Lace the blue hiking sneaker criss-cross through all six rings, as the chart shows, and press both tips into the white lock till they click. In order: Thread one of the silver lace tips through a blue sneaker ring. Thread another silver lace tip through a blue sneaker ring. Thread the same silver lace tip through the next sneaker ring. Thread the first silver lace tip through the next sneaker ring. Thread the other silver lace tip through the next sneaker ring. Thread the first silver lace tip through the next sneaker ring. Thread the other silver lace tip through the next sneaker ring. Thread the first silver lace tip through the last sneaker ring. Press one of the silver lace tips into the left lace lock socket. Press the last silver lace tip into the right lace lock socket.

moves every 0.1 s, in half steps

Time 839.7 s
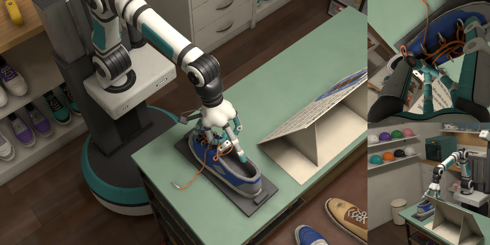C555 R515750409522594472571504570000t500495635i598468640m505505637r494505636l402468641e429678497

R492496498t500512490i493502504l505502503
R490488501i493502504l505502503
R488482503m492490491r509491491l505502503
R486478503i494501503l504501502
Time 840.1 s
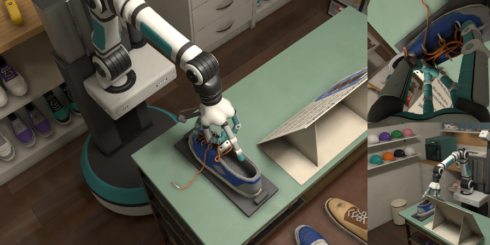C555 R513748409521594473571504570000t500495636i593471643m505505637r494505637l407470644e429678497

R490480503
R494486502l502500501
R496492502t500509492i498501501m493492493r508493494l502501501
Rr508493493
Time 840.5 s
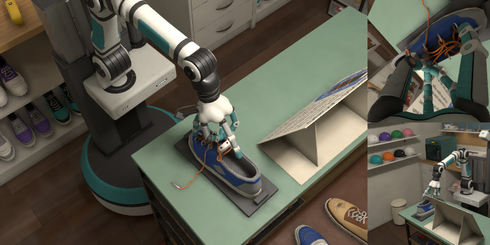C555 R513746409521594472571504570000t500495636i590471645m505505637r494505637l409471645e427678498

hold
Rt500510491m493492492l501500500
Rr508492493
Rl501500500
Rr508492492
R498498500502502498500t500510490m492492491
R498494496502506498500
R495488490504514496500t500511490m492491491
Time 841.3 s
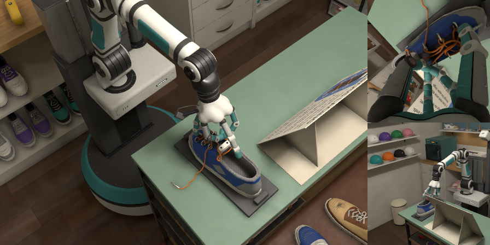C555 R513746409521594473573503569000t500494636i589471645m505504637r494504637l411471645e428678498

R495484484508522492500
R499482482508522492500
R501480480508520494500
R505480480506516498500r509491491
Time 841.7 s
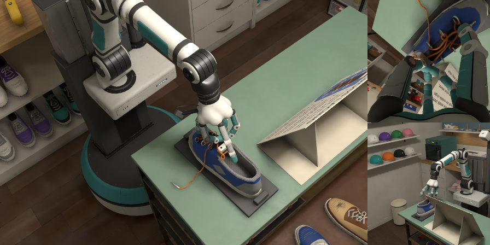C555 R513742405522594475583496556000t500494636i589471645m505504637r494504637l411471645e429678495

R509482480506510500500t500512489
R511484481504508500500m491491490
R511484481504508500500
R511482483504508500500
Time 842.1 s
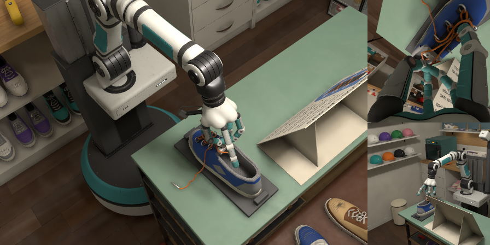C555 R515739401520595476586494550000t500494636i589471645m505504637r494504637l411471645e434681490

R511482481504506500500
R507486484504506502500
R503490488
R502494494502502500500
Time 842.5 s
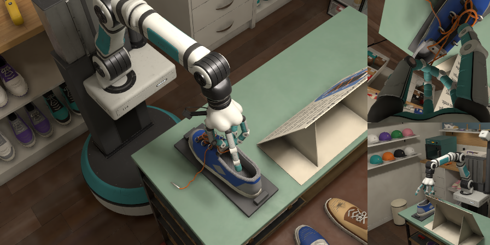C555 R518736398518596479589493546000t500494636i589471645m505504637r494504637l411471645e438683486

hold
R498498500
hold
hold
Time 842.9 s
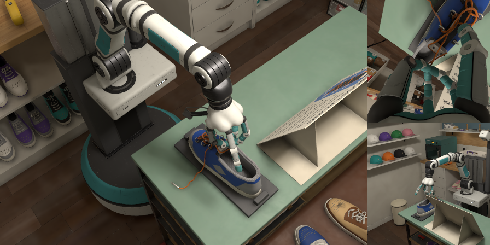C555 R518736397518596479589493545000t500494636i589471645m505504637r494504637l411471645e438683485

hold
hold
hold
hold
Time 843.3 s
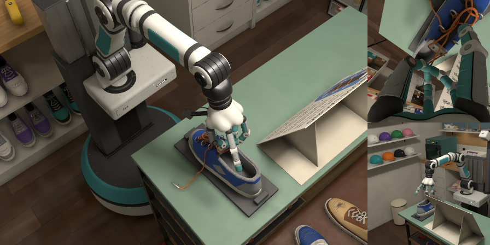C555 R518736397518596479589493545000t500494636i589471645m505504637r494504637l411471645e438683485

hold
hold
hold
hold
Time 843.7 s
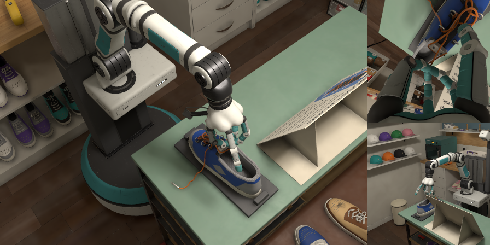C555 R518736397518596479589493545000t500494636i589471645m505504637r494504637l411471645e438683485

hold
hold
hold
hold
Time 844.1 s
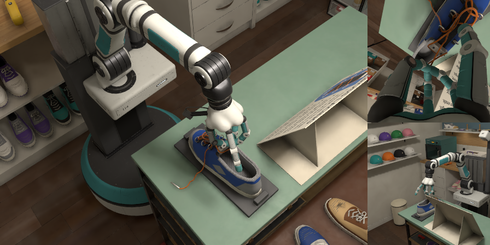C555 R518736397518596479589493545000t500494636i589471645m505504637r494504637l411471645e438683485

R500494498500504498500
R502490496500508496500
R506486492498514492500
R509482489497520488500
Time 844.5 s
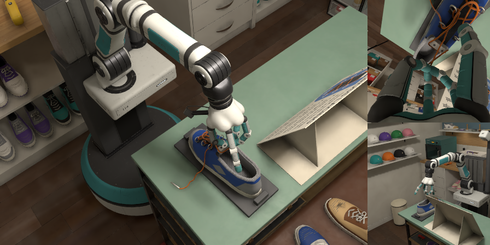C555 R519735396519596478591491541000t500494636i589471645m505504637r494504637l411471645e438683485

R509478489497522488500
R507478490499524488500
R506474494499530484500
R502468498499534480500
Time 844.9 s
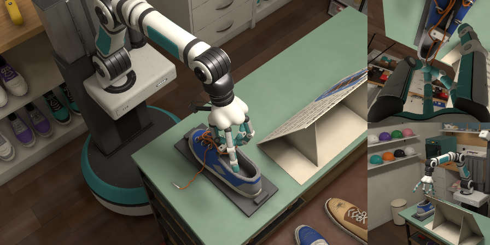C555 R522729394525593472596481521000t500494636i589471645m505504637r494504637l411471645e438683486

R496462504501538478500
R492462508505540478500
R493462510505540478500
R491462513505540476500
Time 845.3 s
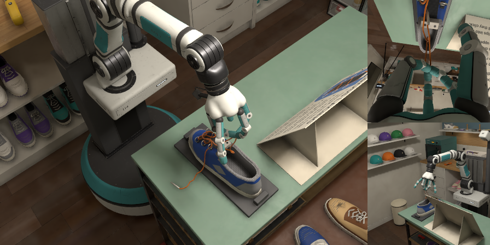C555 R521721395530589466593465491000t500494636i589471645m505504637r494504637l411471645e434680490

R485464519507542476500
R479466523509542478500
R475472527511538477500
R473476529511536479500
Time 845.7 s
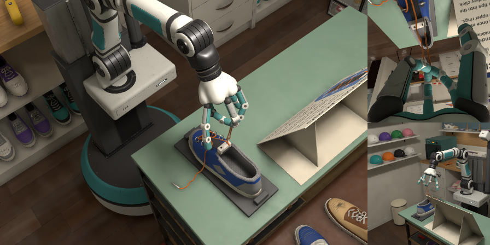C555 R518714400535585461578451461000t500494636i589471645m505504637r494504637l411471645e428678497

R472478532511536479500
R473478529511534479500
R479482523509526484500
R485488515506516492500
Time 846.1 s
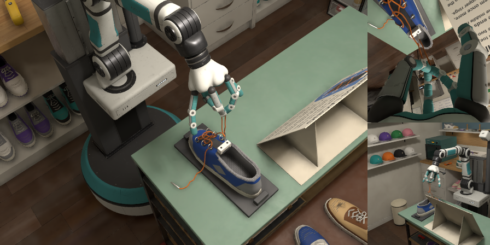C555 R513710406537583458558444440000t500494636i589471645m505504637r495504637l411471645e421676505

R492494506502508496500
R496498500
hold
hold
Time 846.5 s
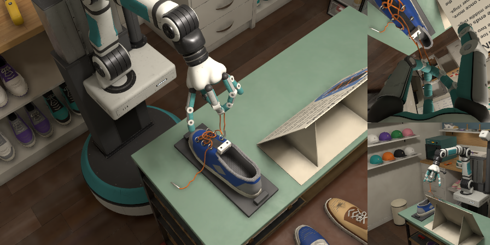C555 R512709406537583458554444438000t500494636i589471645m505504637r495504637l411471645e420676506

hold
hold
hold
hold
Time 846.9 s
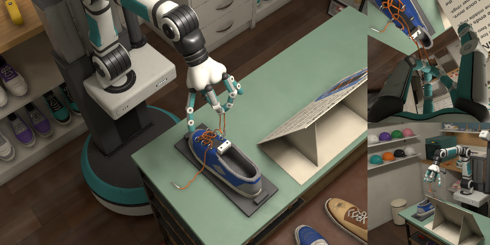C555 R512710406537583458555444438000t500494636i589471645m505504637r495504637l411471645e420676505

hold
hold
hold
hold
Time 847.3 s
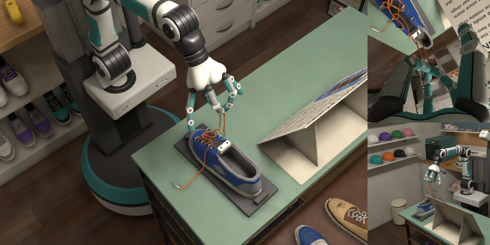C555 R512710406537583458555444438000t500494636i589471645m505504637r495504637l411471645e420676505

hold
hold
hold
hold
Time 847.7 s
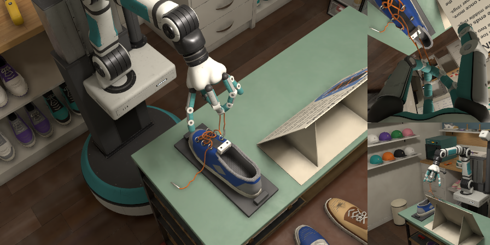C555 R512710406537583458555444438000t500494636i589471645m505504637r495504637l411471645e420676505

hold
hold
R501498510498494504500
R505498522494486508500
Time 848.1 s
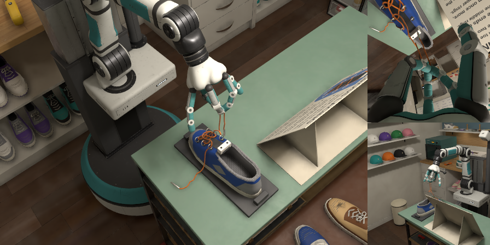C555 R512710407537583458555444438000t500494636i589471645m505504637r495504637l411471645e420676506

R512498537491476513500
R517498549489466519500
R519498555487462521500
R521500557485460521500
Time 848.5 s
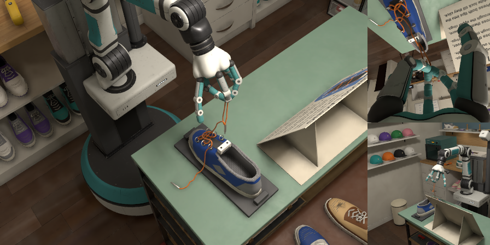C555 R517710417536584459575448459000t500494636i589471645m505504637r494504637l411471645e419676508

R519508553487458523500
R519518549489456523500
R518530543491456524500
R516540539491456526500
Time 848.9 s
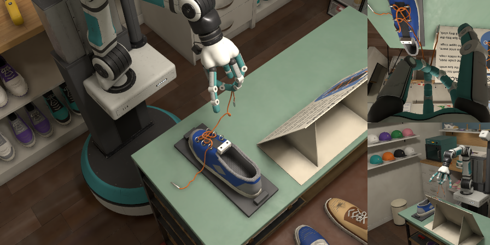C555 R521713427534586462590459488000t500494636i589471645m505504637r494504637l411471645e418676509

R516544537493454526500
R516544537493454524500
R516544537495454522500
R514542535495454522500
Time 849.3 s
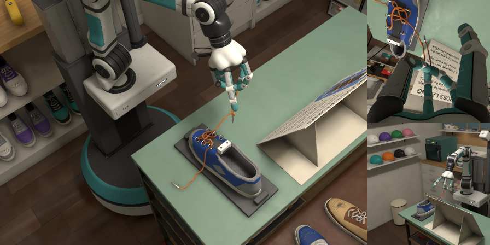C555 R525724437528591469594480527000t500494636i589471645m505504637r494504637l411471645e420676508

R512540529497460520500
R509540522499466516500
R507538514499470514500
R504536508499474512500
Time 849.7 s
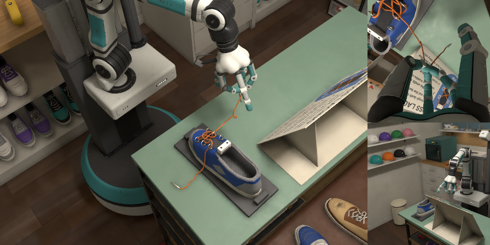C555 R528734442523594474585494553000t500494636i589471645m505504637r494504637l411471645e424676507

R502536506501476510500
R502536506503478510500
R502534506501478510500
R502532506500480508500
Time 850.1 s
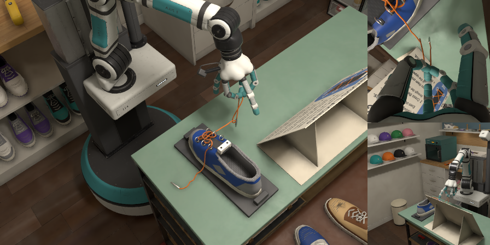C555 R529742444520596478574500567000t500494636i589471645m505504637r494504637l411471645e427677505

R500524504500486506500
R498518502502490506500
R496514502502492504500
R496512500502494502500
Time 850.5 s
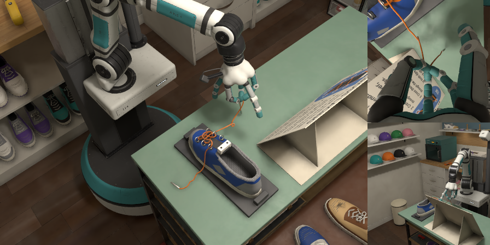C555 R530747444517597481567503574000t500494636i589471645m505504637r494504637l411471645e429677504

R496512502502496502500
R494512502500498502500
R492512504
R490510507
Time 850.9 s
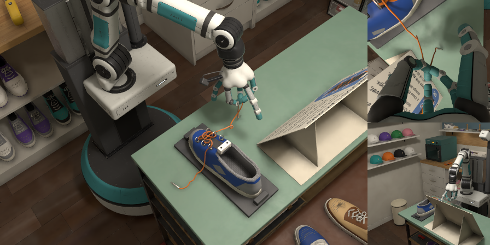C555 R529750445516597482566503575000t500494636i589471645m505504637r494504637l411471645e429677504

R488512509500498500500
R486512509502498502500
R484512509502498502500
R484512509502498502500
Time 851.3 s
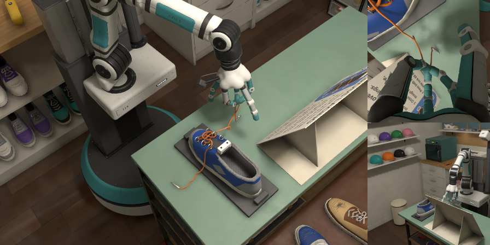C555 R526753447515597483565503576000t500494636i589471645m505504637r494504637l411471645e427677505

R484510509502498502500
R482512509502498502500
R482512509502498502500
R483514511502498502500
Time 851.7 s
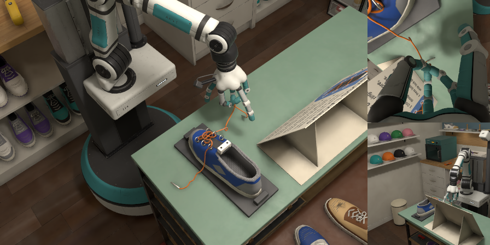C555 R523756449514598484564503577000t500494636i589471645m505504637r494504637l411471645e426677506

R482518509502498502500
R482522509
R484524507502500502500
R482524507504500504500
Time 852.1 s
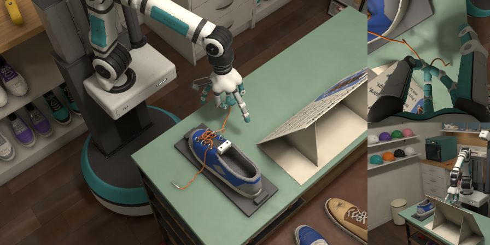C555 R520761451513598485563503578000t500494636i589471645m505504637r494504637l411471645e424676506

R482524507504500504500
R484524507504500504500
R486524505506500506500
R488524505506500506500
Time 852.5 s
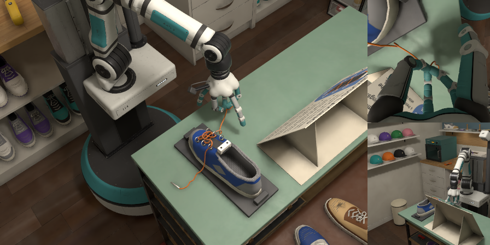C555 R517767453509599490563502578000t500494636i589471645m505504637r494504637l411471645e425676506

R490518503504500504500
R492512502502500502500
R494504500502500502500
hold
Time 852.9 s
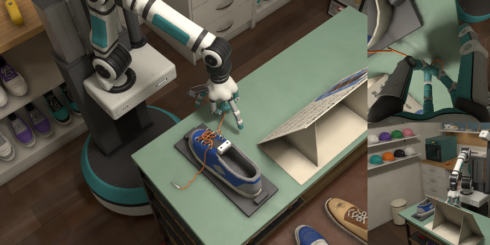C555 R515771453507599492563502578000t500494636i589471645m505504637r494504637l411471645e426677505

R498498500
hold
hold
hold
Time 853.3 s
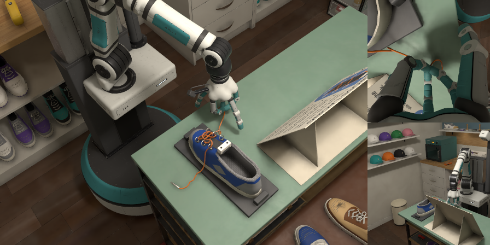C555 R516771453507599492563502578000t500494636i589471645m505504637r494504637l411471645e426677505

R498500500t500511490m492491491
Rt500506492i506498497m495495492r506496492l493498497
R498502500t500497496i513495492m501504498r500504498l487496492
R498504500t500490499i517494489m504508497r497508497l481494487
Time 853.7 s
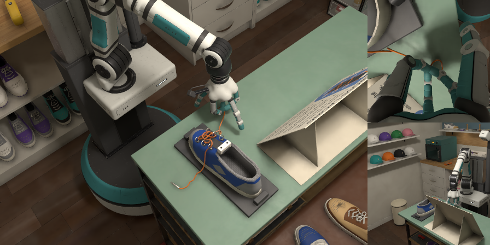C555 R516771453507599492563502578000t500494635i592471644m505505636r494505636l408470644e427677505

R500500500t500490499i516495489m506511500r496509498l484495489
R502492500i513496490m503507498
R506484500m501503498r498503499l494498495
R508480502m500500498l497499497
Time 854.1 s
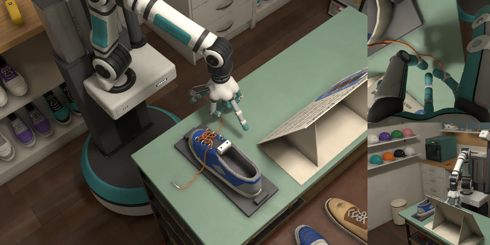C555 R517770453507599492563502578017t500484633i611464630m509514633r490513633l389464631e427677505

R510476503498500498500
R512472505
R514470507498500498500
R516470509498500496500
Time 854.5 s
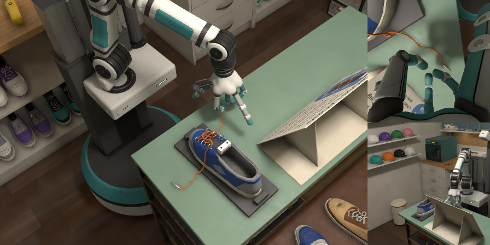C555 R520764454508599491563502578017t500484633i613464629m509513632r490513632l387464629e427677505

R512476507
R506484506498500498500
R502492502
R500496500
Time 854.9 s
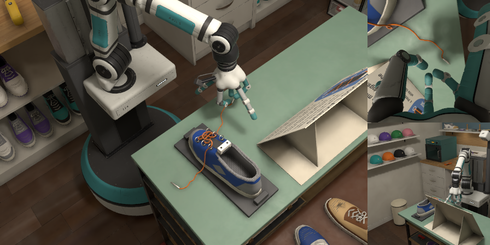C555 R522761456509599489563502578017t500484633i613464629m509513632r490513632l387464629e427677506

R498498500
hold
hold
R496500506498486502500r500501500
R497504514496466504500
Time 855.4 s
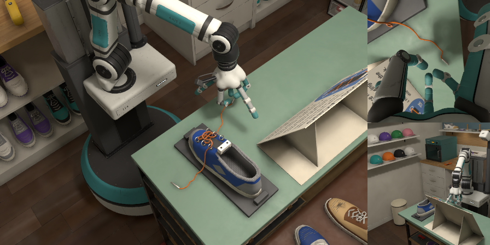C555 R522761456509599489559503580017t500484633i613464629m509513632r490513632l387464629e427677506

R495508526494438506500
R496510534492414508500
R494512538492404508500
R494512538493404510500
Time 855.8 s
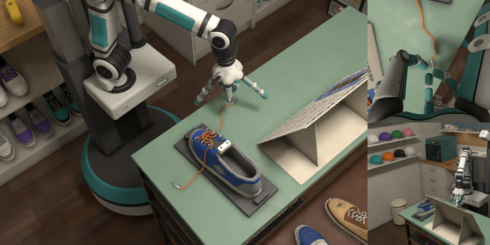C555 R522764463510599490504510599017t500484633i613464629m509513632r490514632l387463629e425676507

R494512538491404511500
R494512538490404509500
R492514538493404510500
R494512536493408510500
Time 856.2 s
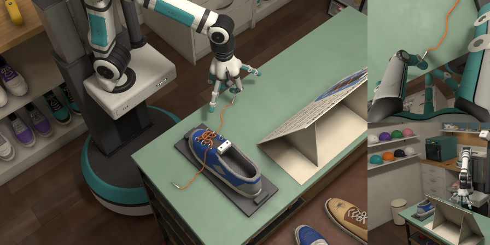C555 R521767473509599490428514568017t500484633i613464629m509513632r490514632l387463629e422676509

R495508526494428506500
R497504516496454504500
R496502508498480502500
hold
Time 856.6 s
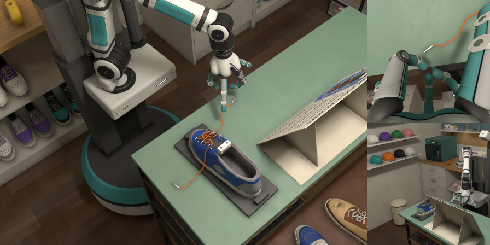C555 R521768476509599489411513544017t500484633i613464629m509513632r490514632l387463629e421676510

hold
hold
hold
R502504492502502502500
R503510484506504504500
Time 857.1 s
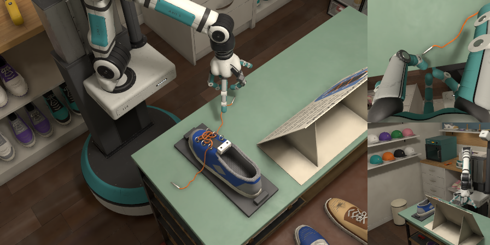C555 R521769475509599490412512545017t500484633i613464629m509513632r490514632l387463629e422676509

R509522472510510507500
R512530461513516509500
R512532465513514509500
R507526476508508506500
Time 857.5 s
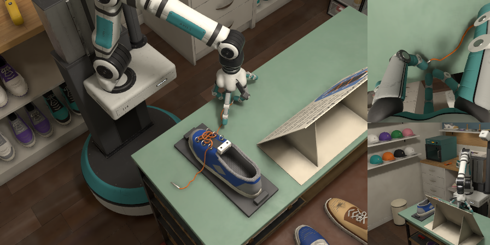C555 R523775469501600499416502554017t500484633i613464629m509513632r490514632l387464629e433678505

R501520488504504502500
R498516496
R498512500
R498506500
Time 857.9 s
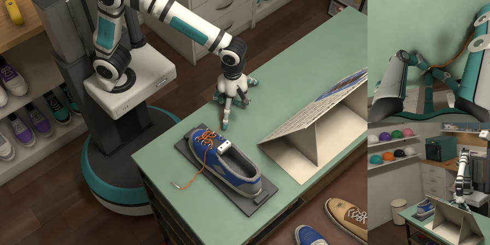C555 R524779467500600501417500555017t500484633i613464629m509513632r490514632l387463629e436679503

R498502500
hold
Rt500504500m498497500r502497500
Rt500505500m497496500r503496500
Rt500505500
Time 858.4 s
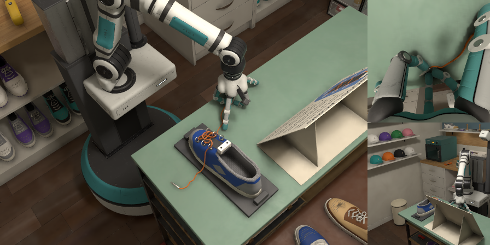C555 R524780467500600500417500555012t500487633i613464629m508511632r492512633l387463629e436679503

Rt500505500m497496500r503496500
Rt500505500m497496500r503496500
Rt500505500m497496500r503496500
Rt500500499m499500500r502498500
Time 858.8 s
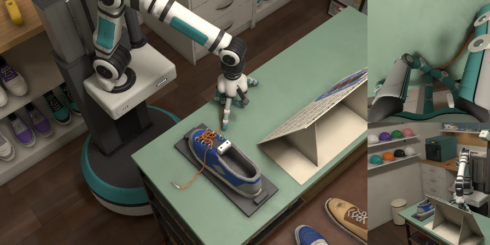C555 R524779467500600500417500555004t500492633i613464629m506508633r493509634l387463629e436679503

Rt500503498i499500501m498498498r502498498l501500501
Rt500505496i494502505m496496496r503496496l505502505
Rt500505497l506502505
Ri494502505l506502505
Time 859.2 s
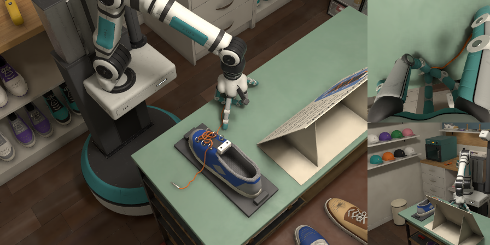C555 R524779467500600500417500555003t500492633i608465633m506507633r493508633l391465632e436679503

Ri494502505l506502505
Ri494502505l506502505
Ri494502505l506502505
hold
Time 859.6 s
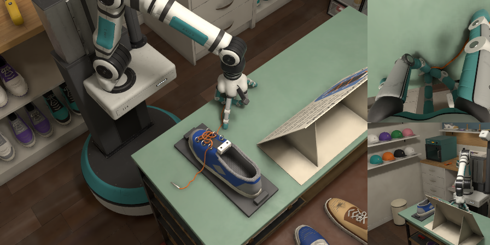C555 R524779467501600500417500555003t500492633i606466635m506507633r493508633l394466636e436679503

R496498500i494502505
R496492498l504501503
R496482494500500502500
R494470492i498501501
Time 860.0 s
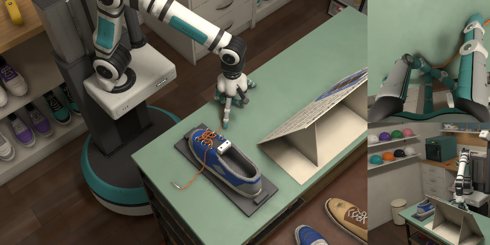C555 R523778467500600500416500555003t500492633i602467639m506507633r493508633l398467638e435679503

R493466490
R496474492
R498486496
R498492500
